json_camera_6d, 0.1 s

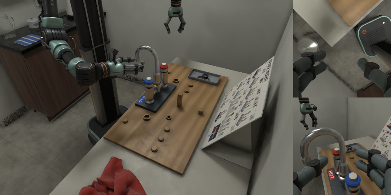R -43 -151 896, 77 -27 58, 63 48 -61, 45, tips 0 -32 145, 12 30 146, -12 31 147. L 172 -416 1288, 3 77 64, -97 19 -18, 52, tips 0 35 146, 12 -34 147, -12 -34 147. Base. Camera 717, -3 -77 -64
{"right": {"position": [-0.043, -0.151, 0.896], "rotation": [0.111, -0.834, -0.540, 0.632, 0.479, -0.610], "gripper": 0.045, "thumb": [0.000, -0.032, 0.145], "index": [0.012, 0.030, 0.146], "middle": [-0.012, 0.031, 0.147]}, "left": {"position": [0.172, -0.416, 1.288], "rotation": [0.256, 0.614, -0.746, -0.966, 0.185, -0.179], "gripper": 0.052, "thumb": [0.000, 0.035, 0.146], "index": [0.012, -0.034, 0.147], "middle": [-0.012, -0.034, 0.147]}, "base": [0.000, 0.000, 0.000]}

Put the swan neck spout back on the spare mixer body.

{"done": true}
